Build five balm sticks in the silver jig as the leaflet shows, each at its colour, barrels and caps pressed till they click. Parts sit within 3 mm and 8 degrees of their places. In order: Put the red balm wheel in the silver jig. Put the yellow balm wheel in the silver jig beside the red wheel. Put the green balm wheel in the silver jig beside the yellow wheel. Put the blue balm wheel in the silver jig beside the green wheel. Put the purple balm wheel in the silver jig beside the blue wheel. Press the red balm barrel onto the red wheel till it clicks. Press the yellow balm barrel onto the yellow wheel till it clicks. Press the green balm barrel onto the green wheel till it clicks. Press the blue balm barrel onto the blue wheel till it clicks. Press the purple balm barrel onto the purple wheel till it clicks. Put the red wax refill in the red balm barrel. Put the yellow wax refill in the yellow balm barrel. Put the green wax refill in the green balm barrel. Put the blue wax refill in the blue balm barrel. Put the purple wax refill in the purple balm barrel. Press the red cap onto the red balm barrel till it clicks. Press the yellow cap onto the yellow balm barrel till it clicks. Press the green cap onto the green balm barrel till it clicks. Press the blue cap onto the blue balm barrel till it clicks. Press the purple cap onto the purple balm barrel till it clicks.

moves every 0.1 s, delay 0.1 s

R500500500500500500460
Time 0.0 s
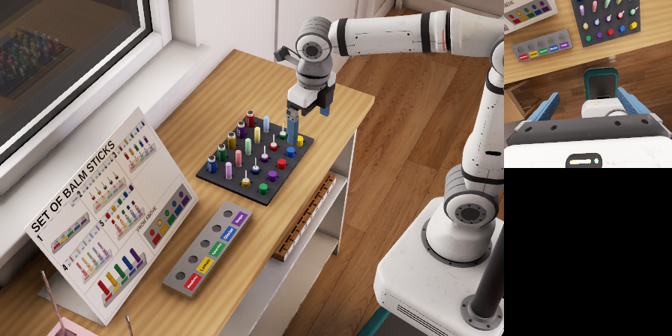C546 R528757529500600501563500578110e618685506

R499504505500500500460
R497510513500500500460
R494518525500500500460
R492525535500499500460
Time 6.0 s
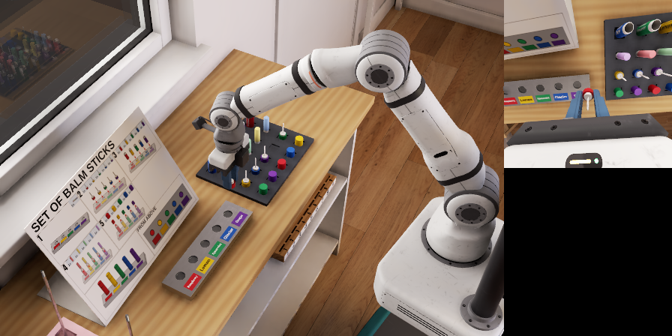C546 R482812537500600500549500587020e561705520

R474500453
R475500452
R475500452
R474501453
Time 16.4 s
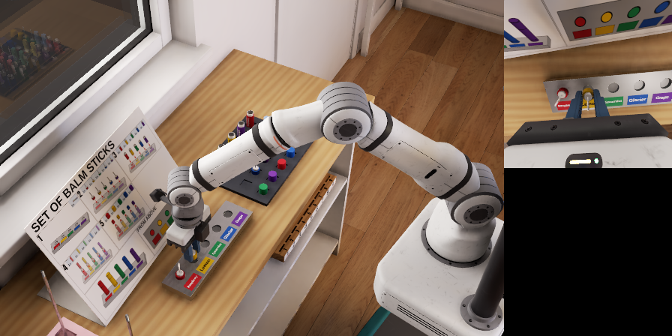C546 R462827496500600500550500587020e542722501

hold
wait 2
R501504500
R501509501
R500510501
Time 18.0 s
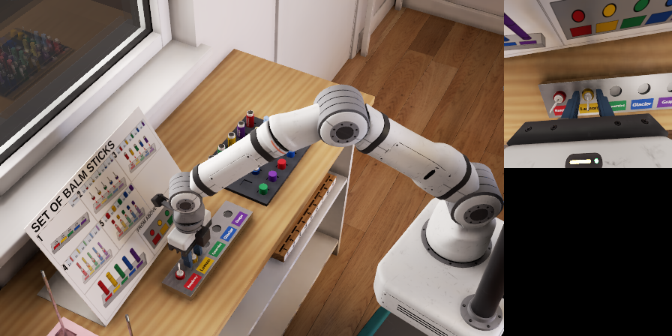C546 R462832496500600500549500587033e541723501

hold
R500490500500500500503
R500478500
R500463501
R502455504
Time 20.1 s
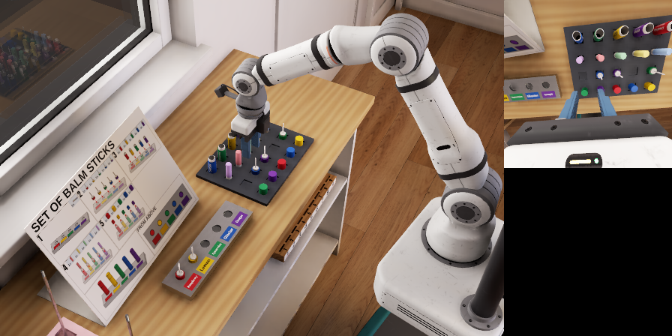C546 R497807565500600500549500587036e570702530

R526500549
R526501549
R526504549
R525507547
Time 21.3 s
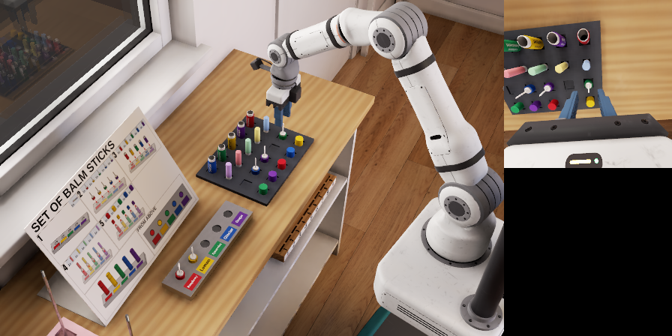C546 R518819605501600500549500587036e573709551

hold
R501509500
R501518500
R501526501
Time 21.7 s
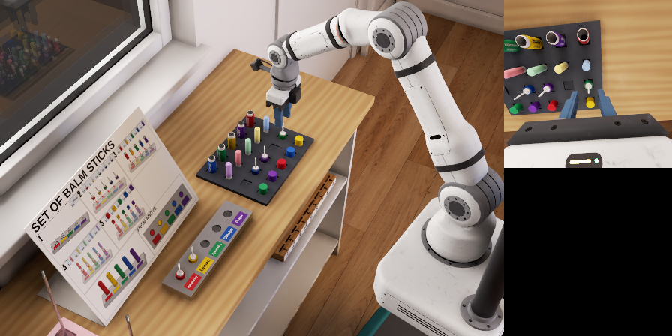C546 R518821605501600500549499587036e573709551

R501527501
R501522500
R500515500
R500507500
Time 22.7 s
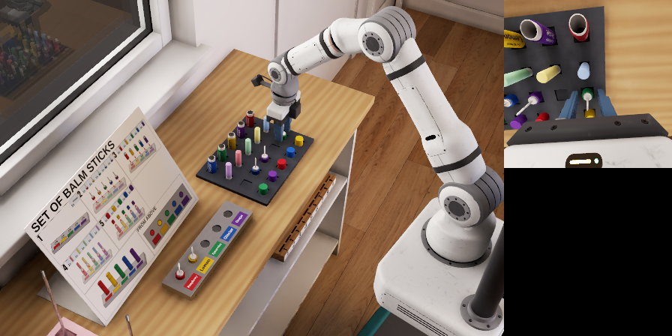C546 R518833605501600500549499587036e569714555

R500500499500500500500
hold
hold
hold
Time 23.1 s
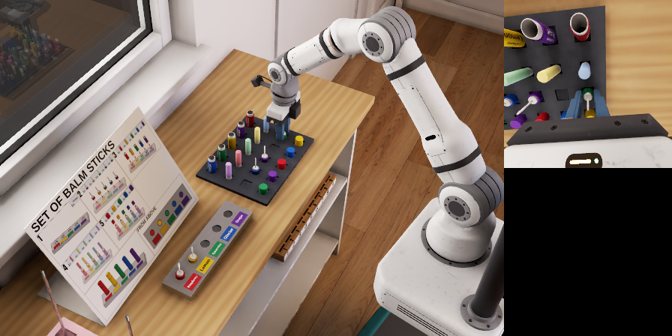C546 R518833605501600500549499587021e569714555

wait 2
R500489500
R499479498
R494469489
R488466477
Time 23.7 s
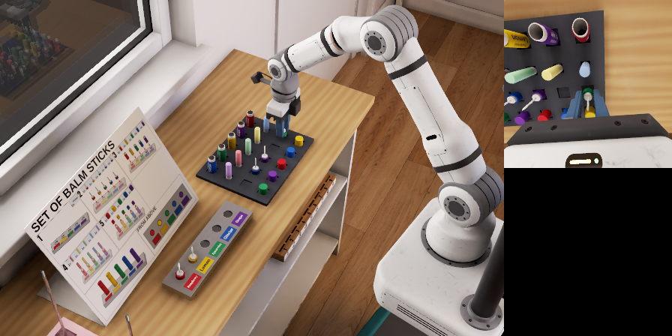C546 R518829605501600500549499587020e570712554

R481471465
R477481456
R474490452
R474494451
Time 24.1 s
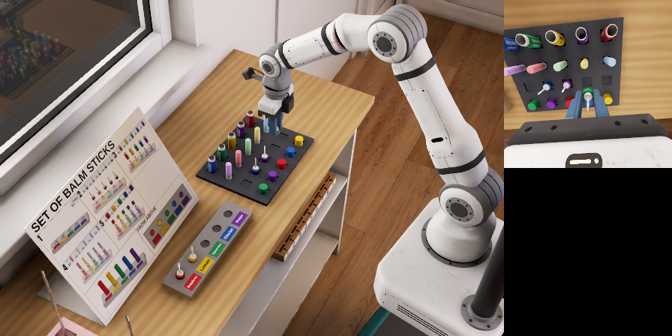C546 R512818594501600501549499587020e571706544

R475497451
R474498451
R473498450
R474498450
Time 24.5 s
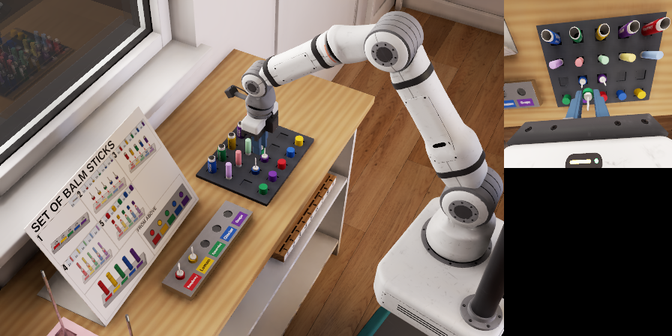C546 R500816570501600501549499587020e568704534

R474498451
R474499451
R473499451
R474498450
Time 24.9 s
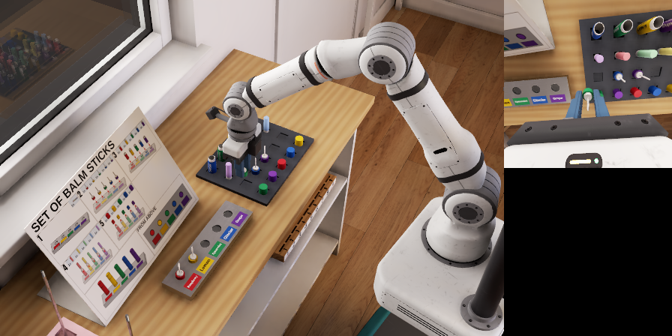C546 R490815549501600501549499587020e563705525

R474498451
R474500451
R473502451
R474504451
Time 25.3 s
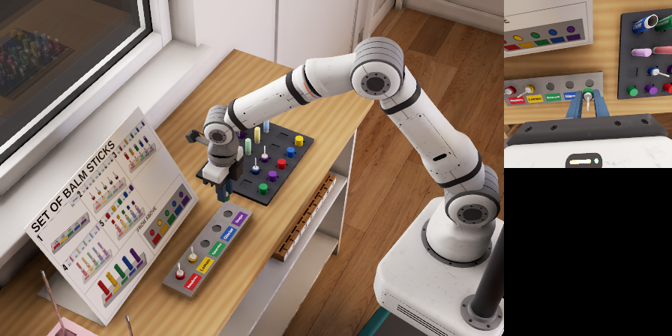C546 R479815528501600501549499587020e557707516

R477510456
R481517464
R488523479
R495525492
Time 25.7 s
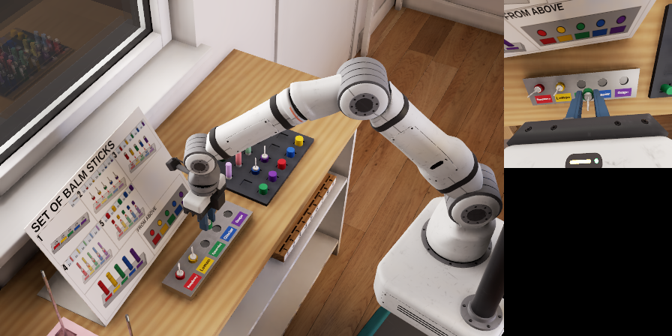C546 R469819509501600500549499587020e550713508

R500519499
R501512500
hold
R500501501
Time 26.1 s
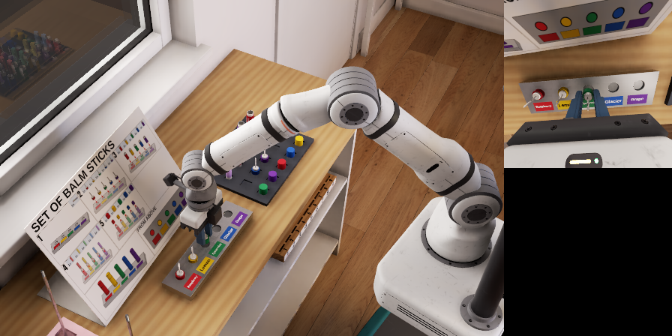C546 R468827507500600500549500587020e546717507

hold
hold
hold
R500505500
R500509500
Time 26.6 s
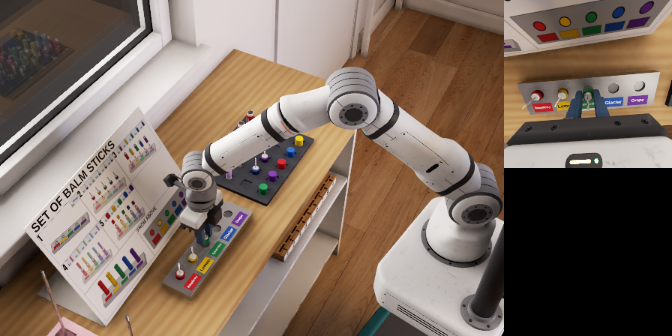C546 R468827507500600500549500587020e546717507

R500510500
R500507500
R500504500
hold
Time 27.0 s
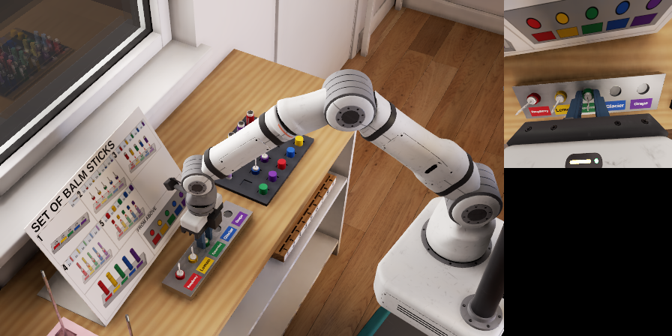C546 R468831508500600500549500587020e544719507

hold
R500500500500500500513
hold
hold
hold
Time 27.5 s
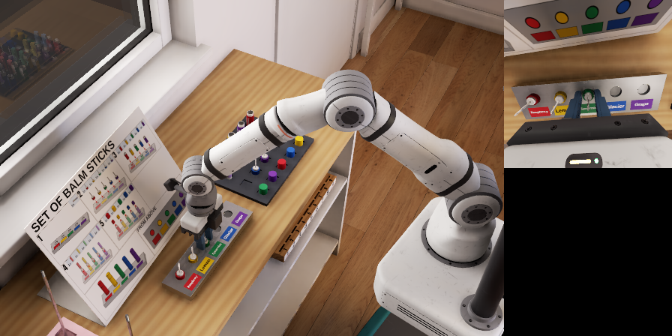C546 R468831508500600500549500587024e544719507

hold
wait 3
R500491500500500500503
R500480500
R501465501
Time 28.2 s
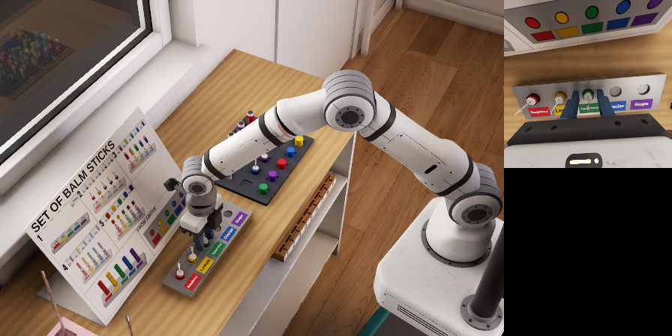C546 R468830508500600500549500587033e545719507

R502457503
R507457514
R514464527
R520475539
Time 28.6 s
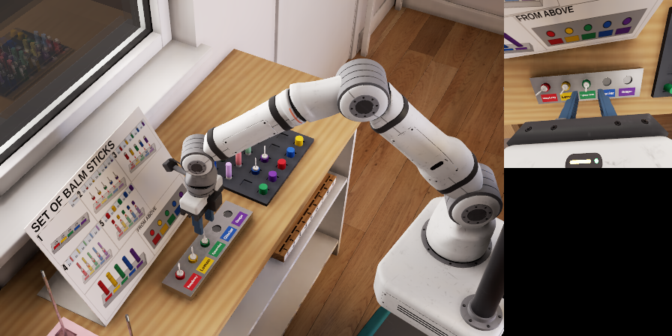C546 R469814510500600500549500587036e551712508

R523485545
R524493547
R524497548
R524500548
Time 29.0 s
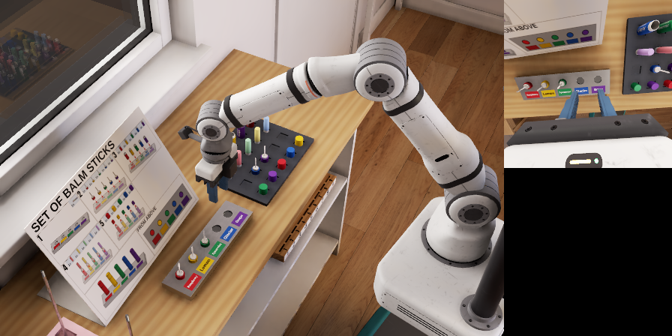C546 R478807528500600500549500587036e560705515

R524500548
R524501548
R524502548
R524505547
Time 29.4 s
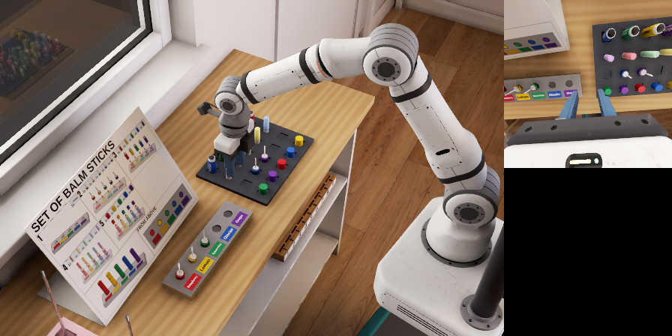C546 R488807548500600500549500587036e565703524

R523508545
R519514537
R514520528
R508523515
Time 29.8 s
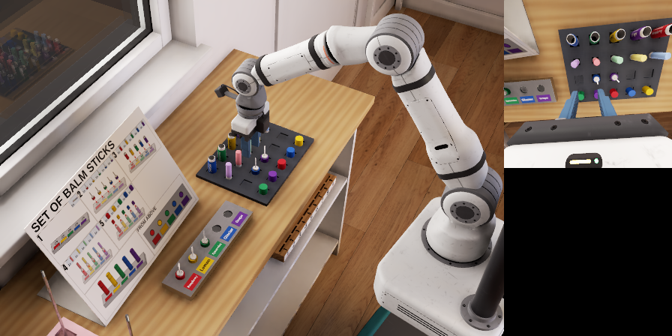C546 R497810567500600500549500587036e568703532

R503522506
R500515500
R500509499
hold
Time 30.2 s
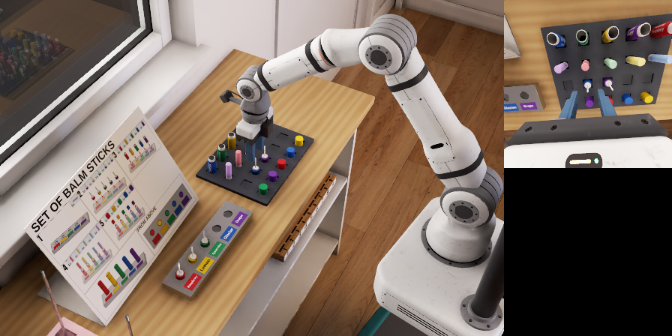C546 R499819571501600500549500587036e565706535

hold
hold
hold
R501509500
R501518500
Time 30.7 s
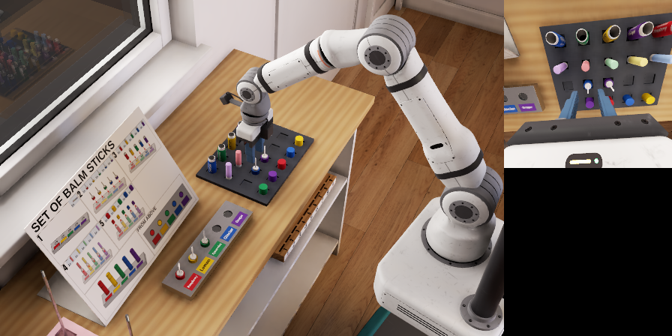C546 R499820571501600500549500587036e565707535

R501526500
R500526500
R500522500
R500515499
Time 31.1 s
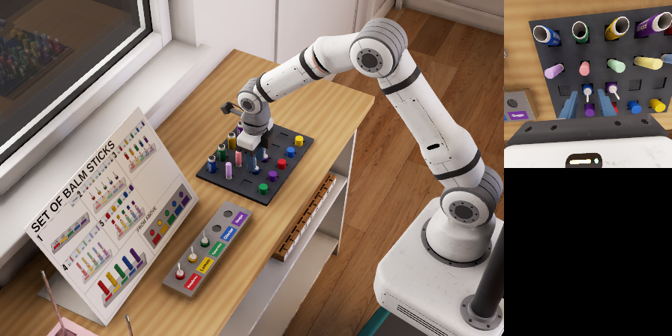C546 R499828571501600500549500587036e561710538

R501507499
hold
R500500500
hold
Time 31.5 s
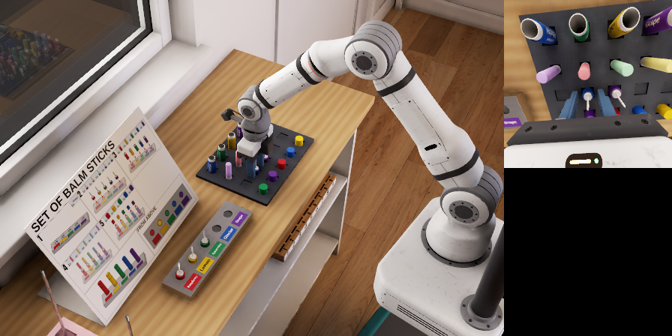C546 R499834571501600500549500587036e559712538

R500500500500500500464
hold
hold
hold
hold
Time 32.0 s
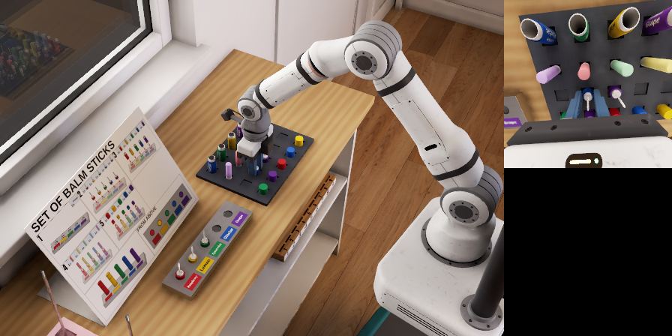C546 R499834571501600500549500587021e559712538

hold
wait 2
R499491500
R498482497
R493475486
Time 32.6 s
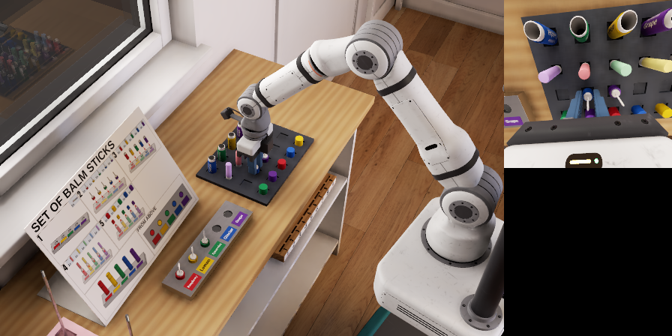C546 R499831571500600500549500587020e560712538

R488474474
R483477463
R480482458
R478487455
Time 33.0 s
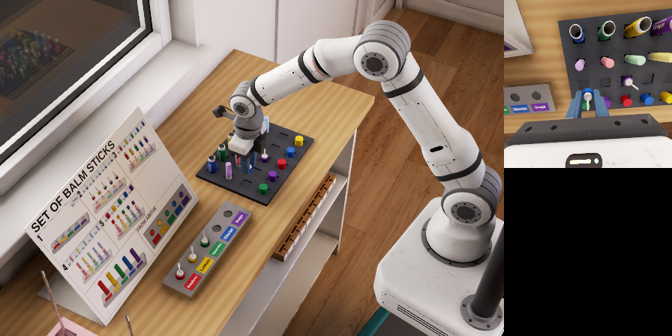C546 R493821559501600500549499587020e562707531

R477490455
R478493454
R478495454
R478497454
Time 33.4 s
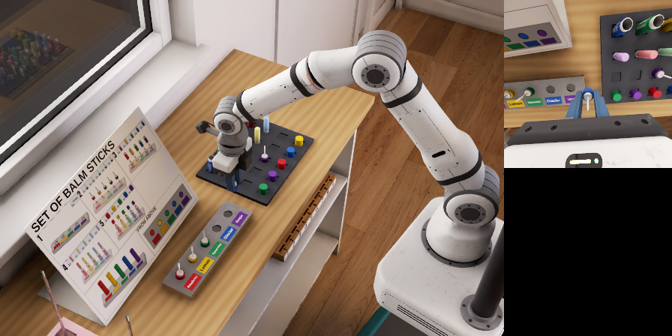C546 R484818539501600501549499587020e560707522

R478500455
R481508462
R486516471
R493521484
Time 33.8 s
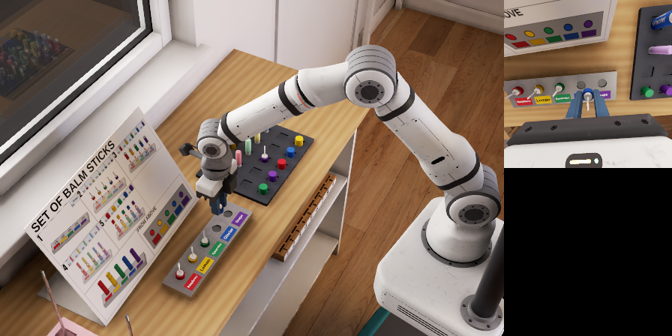C546 R476819522501600500549499587020e554709514

R497521494
R500517500
R500510501
R501504500
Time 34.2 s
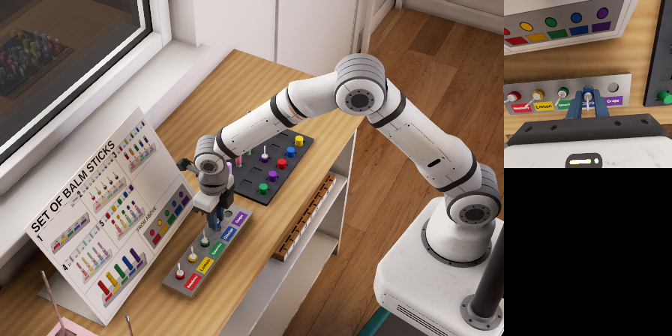C546 R475827519500600500549500587020e550713513

hold
hold
hold
R500505500
R500509500
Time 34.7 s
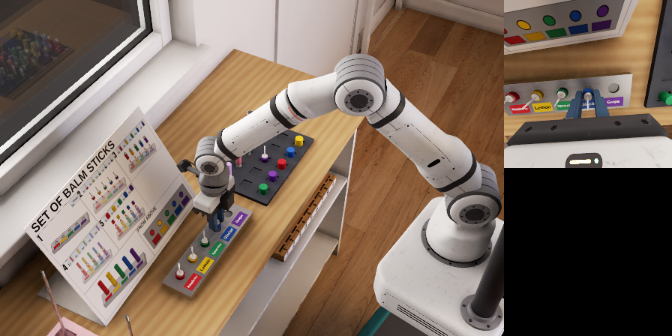C546 R475828519500600500549500587020e549714513

R500510500
R500507501
R501504500
hold
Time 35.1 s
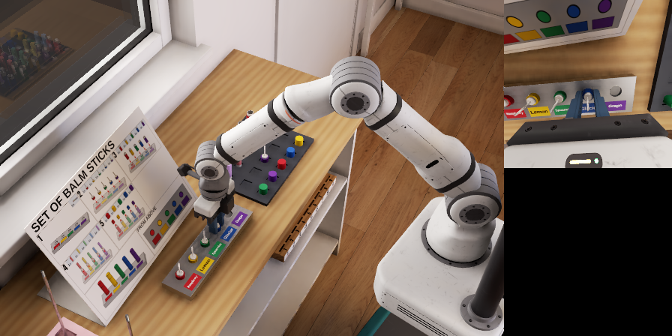C546 R475832519500600500549500587020e548715513

hold
R500501500500500500513
hold
hold
hold
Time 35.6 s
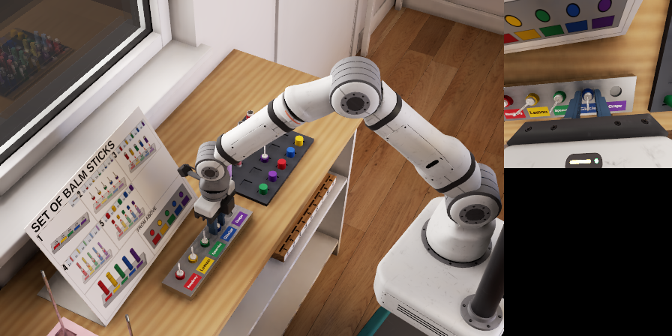C546 R475832519500600500549500587028e548716513

hold
hold
R500490500500500500503
R500479500
R500465500
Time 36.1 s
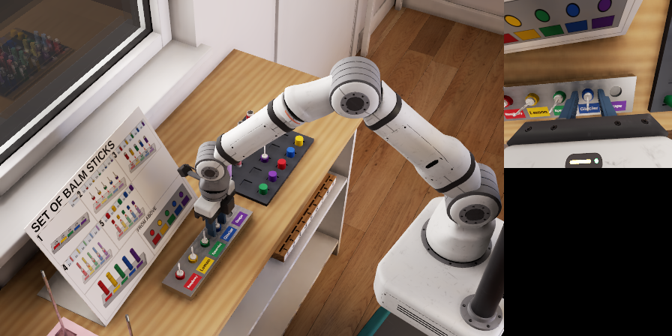C546 R475831519500600500549500587036e548715513

R502458503
R507457514
R513463527
R519474538
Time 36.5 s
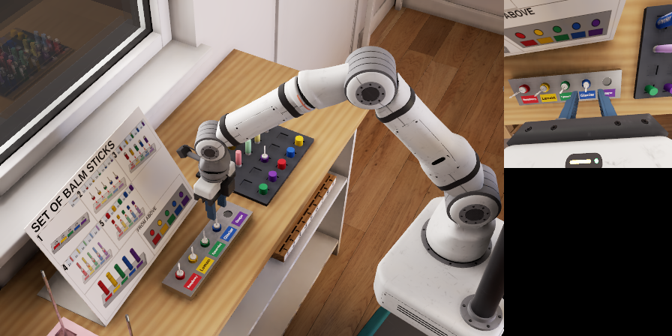C546 R476815522500600500549500587036e556708513

R522485544
R524493547
R524497548
R524499548
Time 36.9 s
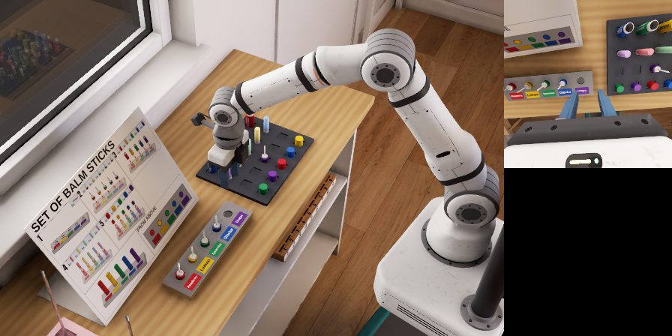C546 R484807539500600500549500587036e564703520

R523499548
R524500547
R524502547
R523504547
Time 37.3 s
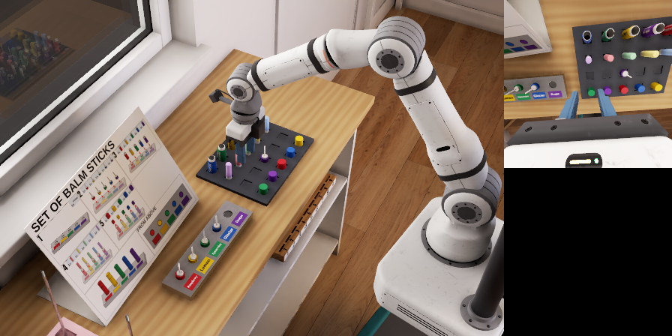C546 R494807560500600500549500587036e569702528

R522508545
R519515537
R514520528
R508522515
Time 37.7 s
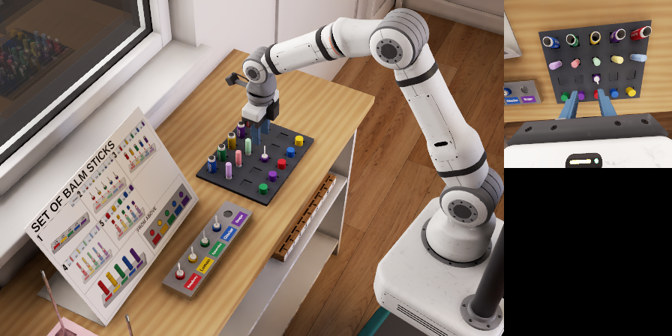C546 R503810578500600500549500587036e571703536

R503521505
R500515500
R500509499
R500503500
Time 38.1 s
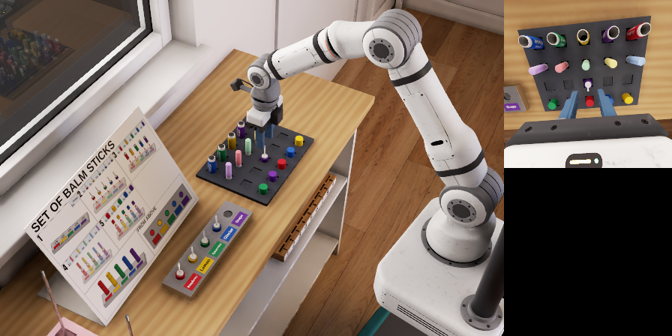C546 R505819582501600500549500587036e568706540

hold
hold
R500509500
R501519500
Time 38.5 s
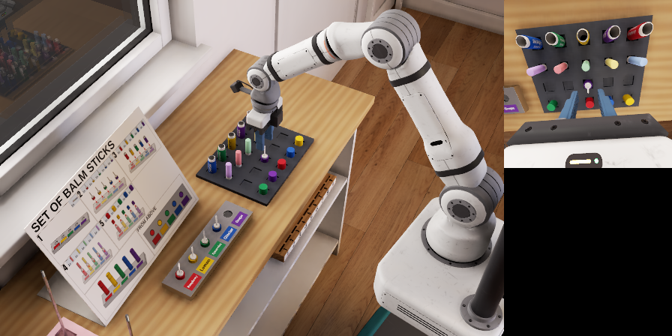C546 R505820582501600500549499587036e568707540

R501526500
R500527500
R500522500
R500515500
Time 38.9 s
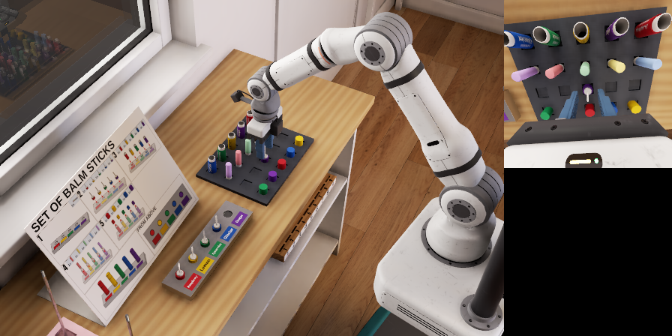C546 R505829582501600500549500587036e564710543

R500507500
hold
R500500500
hold
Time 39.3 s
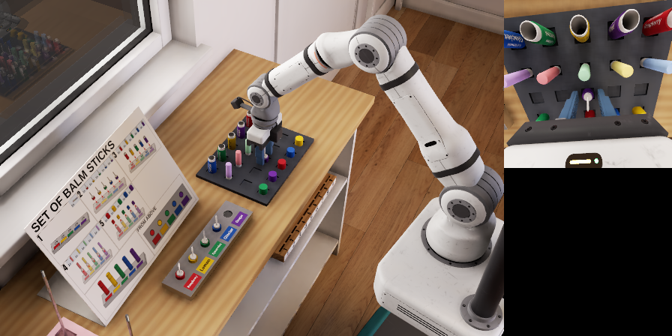C546 R505833582501600500549500587036e562712544

R500499500500500500464
hold
hold
hold
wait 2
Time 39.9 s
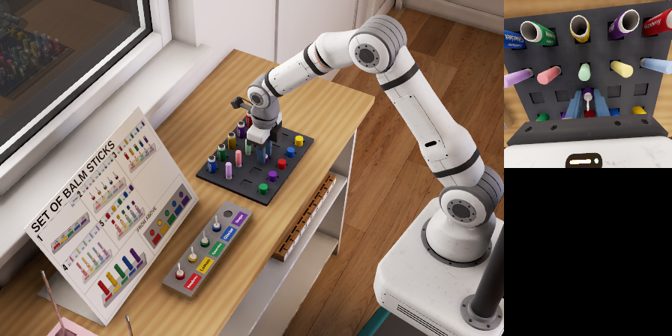C546 R505833582501600500549500587021e562712544

hold
hold
R500490499
R498479495
R491472481
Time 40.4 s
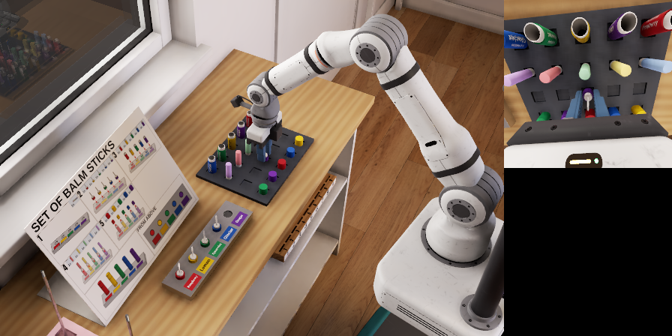C546 R505831582501600500549500587020e563712544

R484473467
R479478456
R477483452
R476488449
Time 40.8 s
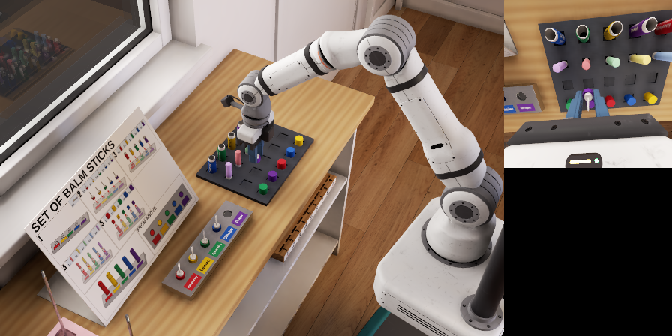C546 R498820567501600501549499587020e565707535

R475491448
R475494448
R475497450
R477504453
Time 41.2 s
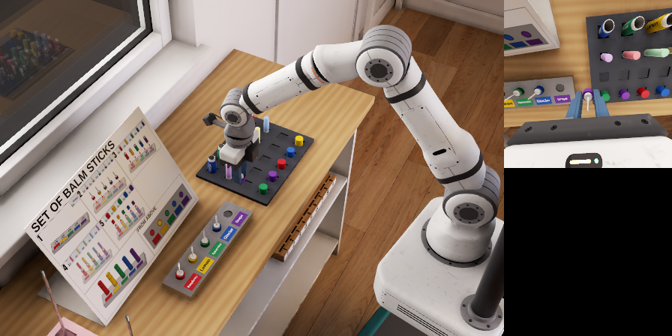C546 R488817546501600501549499587020e562705525

R480511459
R487519475
R495524490
R500521499
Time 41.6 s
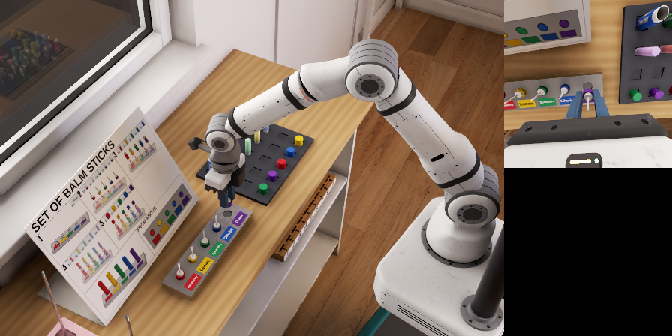C546 R481823531501600500549499587020e556709518

R501513499
R500505500
hold
hold
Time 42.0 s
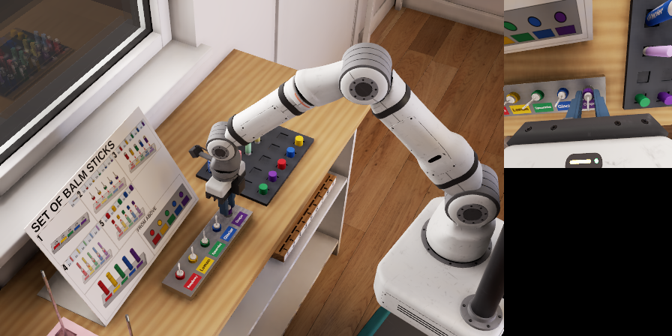C546 R481828531500600500549500587020e553711518

hold
R501505500
R500509500
R500510500
R500507500
